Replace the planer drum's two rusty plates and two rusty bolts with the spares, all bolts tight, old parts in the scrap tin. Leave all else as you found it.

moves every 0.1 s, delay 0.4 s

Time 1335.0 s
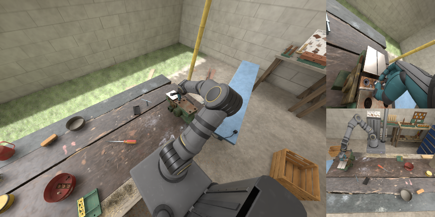C551 R530653398507599490497511599002t515527590i515548592m505537562e547564312 E462552

Rm500500497
hold
Rm500500498
hold
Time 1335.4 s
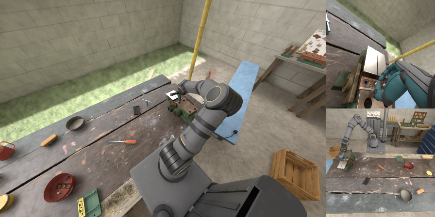C551 R530653398507599489497511599002t515527590i515547592m505537560e547564312 E462552

R499500500500498500500
R499501501499485501500
R498501501497469503500e541535495
R498501501496456504500
R498500501496450505500
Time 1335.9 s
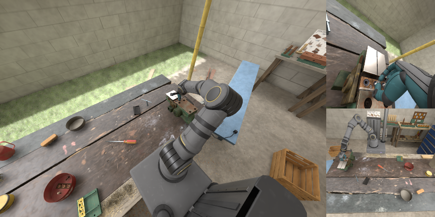C551 R530653398507599489497511599002t515527590i515547592m505537557e547564312 E462552

R499500501496447506500
R498500501496448507500e526564512
R499500500497461506500
R499500500498476504500
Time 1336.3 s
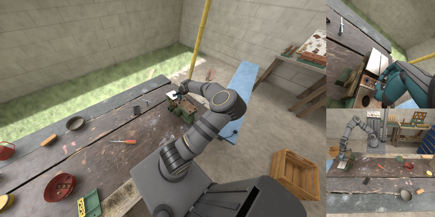C551 R529654398508599488474513596003t514527590i515547592m505537556e556571311 E462552

hold
hold
hold
hold
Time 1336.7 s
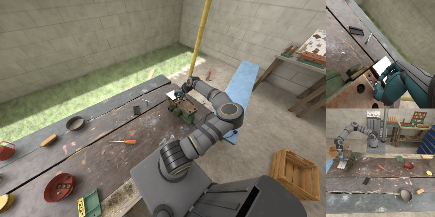C551 R529653398508599488429514569002t514527590i515547592m505537556e565589313 E462552

hold
R499499501m500500501
R499497501
R499495501
